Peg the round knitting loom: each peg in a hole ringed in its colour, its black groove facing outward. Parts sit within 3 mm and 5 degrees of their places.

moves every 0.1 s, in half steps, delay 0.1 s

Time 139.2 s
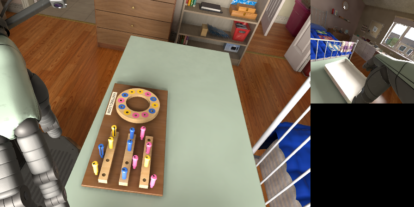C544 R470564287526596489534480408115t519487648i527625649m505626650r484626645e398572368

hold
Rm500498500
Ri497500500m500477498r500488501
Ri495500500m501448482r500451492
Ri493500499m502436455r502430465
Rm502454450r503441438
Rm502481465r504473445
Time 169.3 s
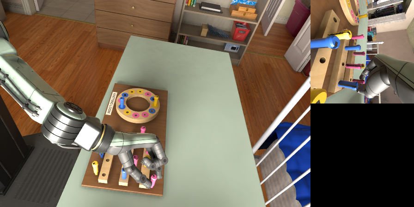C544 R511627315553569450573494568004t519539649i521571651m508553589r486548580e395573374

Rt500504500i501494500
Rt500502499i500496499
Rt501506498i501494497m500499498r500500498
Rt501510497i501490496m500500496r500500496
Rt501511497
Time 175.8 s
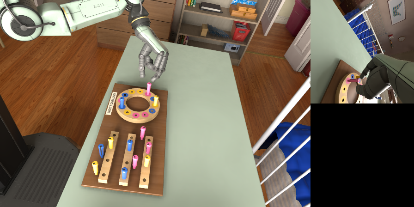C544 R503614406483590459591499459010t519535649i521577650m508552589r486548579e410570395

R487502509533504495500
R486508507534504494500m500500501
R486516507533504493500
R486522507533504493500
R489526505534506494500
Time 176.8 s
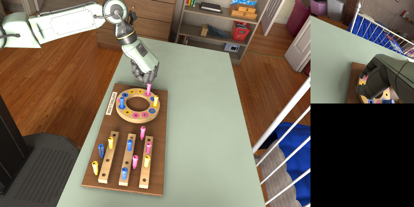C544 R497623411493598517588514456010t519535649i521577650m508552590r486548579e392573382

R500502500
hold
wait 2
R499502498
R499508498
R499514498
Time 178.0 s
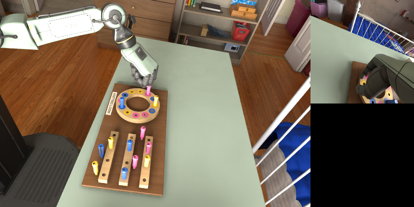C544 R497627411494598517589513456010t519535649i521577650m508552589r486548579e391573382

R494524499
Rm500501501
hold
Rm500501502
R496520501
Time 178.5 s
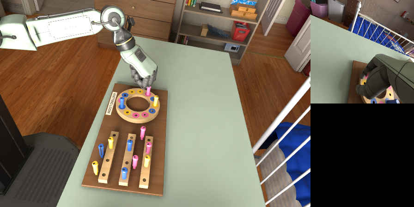C544 R497628411495599516589512457010t519535649i521577650m507552589r486548579e391573382

R498510501503500505500
R500494500501500504500m501501502
R502472499496502505500
R502452496489504505500
R493452478481506508500m500499499
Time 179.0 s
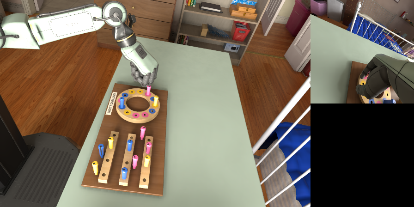C544 R497622410493599511588512455011t519535649i521577650m508553591r486548579e393573383

R484462453475508509500
R480474429473508510500
R476484413472508511500
R471492404472508511500
R471496404471508510500
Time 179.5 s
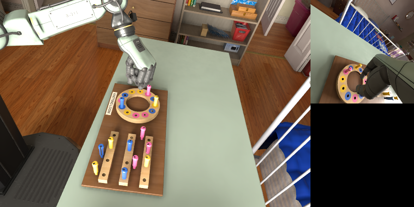C544 R491615389484598488584507446010t519535649i521577650m508552590r486548579e393573382

R471500404472510511500
R473504403470510512500
R474506405470510512500
R473508403471510514500
R472510402471510514500
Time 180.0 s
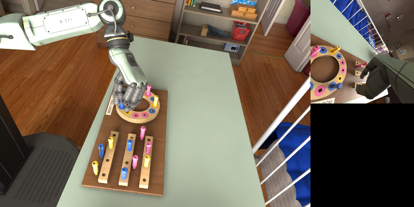C544 R484615364472590467578502438010t519535649i521577650m508552590r486548579e390573381

R473510403473512513500
R475512407473512513500
R478514414474510515500
R483512434475508514500
R490510459480506510500
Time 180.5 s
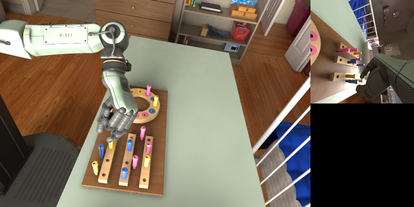C544 R476618339456576451571496430010t519535649i521577650m508552590r486548579e391573381

R495506482489504505500
R499502496
hold
hold
R500508500
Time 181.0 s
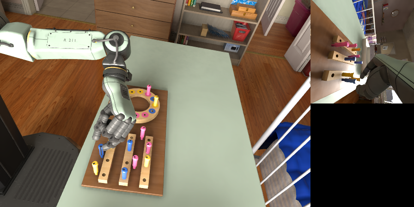C544 R475619335452571448569494428010t519535649i521577650m508552590r486548579e393573381

R500518500
R500528500
R499534498
R499528498
R500518500
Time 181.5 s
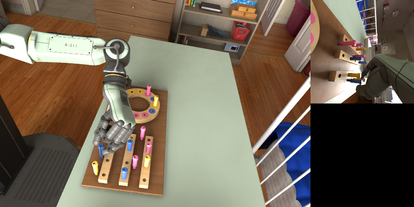C544 R475625335452570447570494428010t519535649i521577650m508552590r486548579e393573381

R500508500
R500502500
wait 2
Rt501503500i500498500
Rt501505500i500496500
hold
Rt500504500i500496500
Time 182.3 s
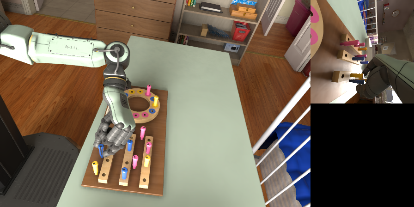C544 R475627335453571447570494428005t520539649i521575650m508552590r486548579e393573381

Rt500504500i501496500
Ri501496500
Rt500504500i501496500
Rt500501499i500498499
Rt500505498i500495498m500500497r500500498
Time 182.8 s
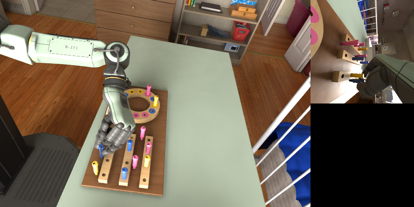C544 R475627335453571447570494428000t520542649i522571650m508552590r486548579e393573381

Rt501509497i501491497m500499496r500500496
R500496500
R500488500m500500496r500500496
R500476500500498500500t501509497m500500496r500500497
R500462500500494500500m500500496r500500497
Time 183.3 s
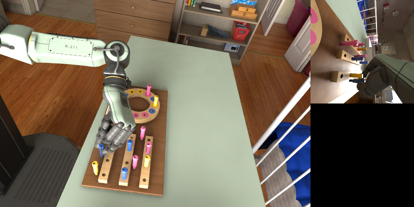C544 R475625335453571447570494429000t520543648i522569650m508552585r486548574e393573381

R503446508500486500500m500500496r500501497
R509432518500476500500
R519438533499468498500m500500496r500501497
R532458553497466499500
R544482567497466499500t501508498m500501497r500501497
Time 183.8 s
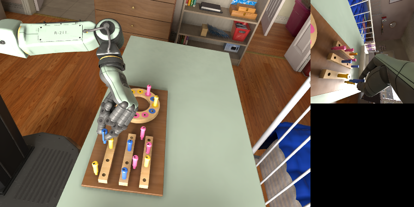C544 R479610340466571439583493445000t520544648i522570650m508552579r486550570e386574380

R549498571499466498500
R550510573502464499500
R550518573502464499500m500501499r500501499
R549522571501464497500
R549526571501464497500
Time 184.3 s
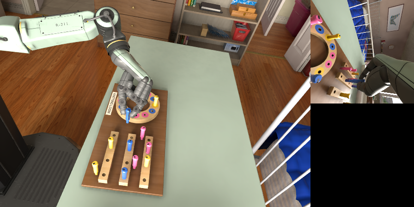C544 R492610357486570430596492472000t520543648i522570650m508553576r486551567e387574380

R549528571502464499500
R549530571502464499500
R544528564502466499500
R534526552503466498500
R523522535503474498500
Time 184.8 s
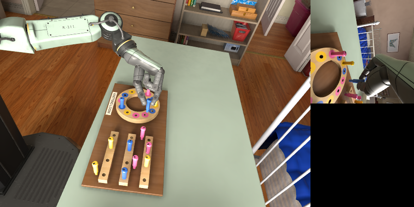C544 R506617377510570429599491505000t520543648i522570650m508554576r486551567e389574381

R510518515502486499500
R505510504502494499500
hold
R500502500
hold
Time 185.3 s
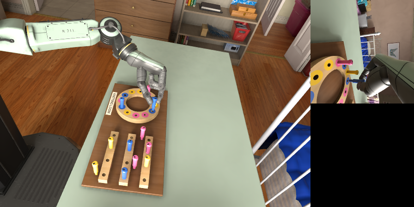C544 R509621382520570432598490518000t520543648i522570650m508554576r486551567e388574381

hold
R497504499
R497506499
R497504499
R500502500
R500502500
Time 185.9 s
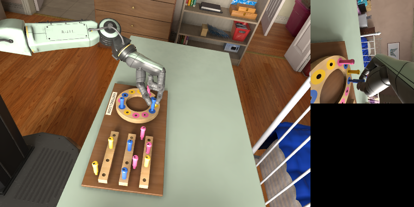C544 R509622381520571432598490518000t520543648i522570650m508554576r486551567e388574381

R500504500
R499508498
R499508498
R499506498
hold
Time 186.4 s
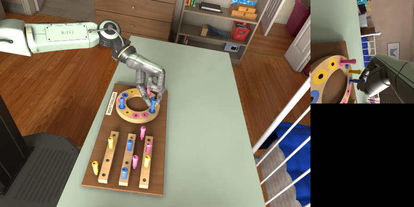C544 R509623381520570432598489518000t519543648i521570650m508554576r486551567e388574381

R500504500500500500500
hold
R499504498t502506498i501493498
Rt500502499i500498499
R499502498t500499500i500501500
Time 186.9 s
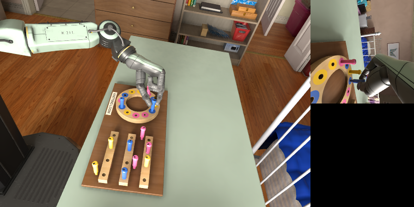C544 R509623381521570432598489518000t519543648i521570650m508554576r486551567e388574381

R499500498
Rt500499500i500501500
R500498500t500499500
Rt500497500i499503500
R500496500t500495500i499505500m500499503r500499504
R500494500500498500500t501495500m500500505r500499506
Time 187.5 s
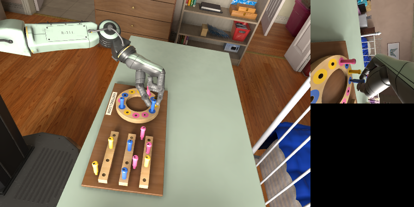C544 R509623381520570432598489518004t519540648i521573650m508554576r486551567e388574381

R500484500507494503500m500497506r500499506
R501472497514492507500m499499508r500499507
R496470493519488511500t500499501m499501505r500499506
R490472492523484514500m500501505r500499505
R487476492526482514500
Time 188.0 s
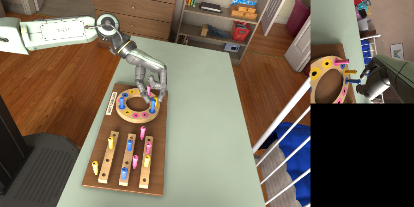C544 R508617381521579442597493525010t519536649i521577650m508553586r487549578e384574380

R487482492525484517500m500500503
R486488490524484518500m500500502
R487492492524484518500
R486496490524486518500
R487498492524486518500
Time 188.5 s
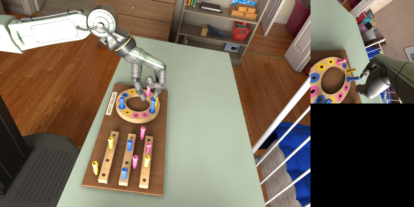C544 R504614380515592463592500538010t519535649i521577650m508552589r487549579e385574380

R487504492523486521500
R487510492521486522500
R489516490521488522500
R489522490521488522500
R491528494520488523500
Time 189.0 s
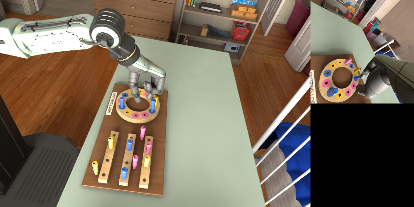C544 R500616378501599485586507551010t519535649i521577650m508552589r487549579e393573379

R494530494518488524500
R498524494515490519500
R502518496512492514500
R500510500505496508500
R500502500
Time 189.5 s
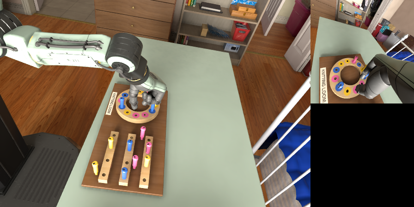C544 R498623377483599500578513562010t519535649i521577650m508552589r487549579e405572376

hold
hold
R500504500
R499508498
R499510498
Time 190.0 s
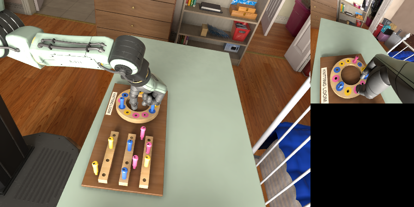C544 R498623377482598501577514562010t519535649i521577650m508552589r487549579e405572375

R500512500501500502500
R498516501
R498520501499500503500m499501501
R497522502
R496524501
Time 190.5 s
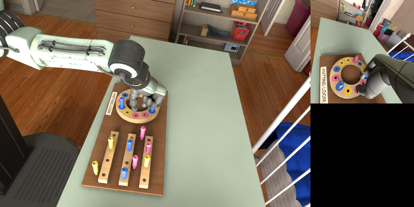C544 R498626377482598501577513562010t519535649i521577650m508552589r487549579e405572375

R496524501499500506500
R493524500
hold
hold
hold
